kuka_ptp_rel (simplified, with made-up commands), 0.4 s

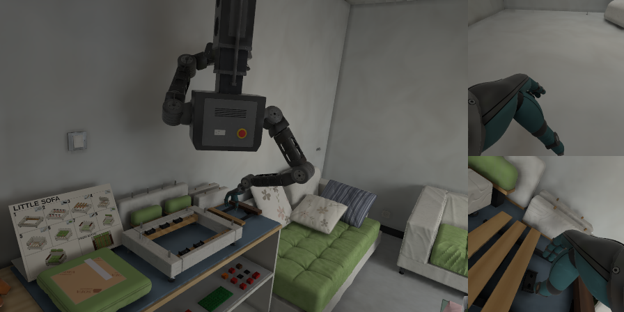R joints -31 33 -29 114 3 -35 11, 251 -143 86, -1 0 -100, 84 54 -1, 55, tips 15 12 124, 23 82 125, 6 82 125, -10 40 66. L joints 133 -8 -84 68 57 -89 19, 530 -138 912, 67 51 -54, -71 65 -27, 96, tips 15 12 123, 21 -106 124, 4 -106 125, -13 -107 122. Torso joints 584. Base. Camera -1436 344 864, 93 -26 -25, -25 -96 9

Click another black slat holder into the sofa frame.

R: PTP_REL {A1 -0.10, A2 -0.10, A3 -0.04, A4 -0.01, A5 -0.12, A6 0.02, A7 0.02}
L: PTP_REL {A1 -0.01, A2 0.08, A3 0.00, A4 0.18, A5 0.03, A6 -0.07, A7 0.05}
SET_base({forward 30.1, left -39.8, turn_left 3.21})
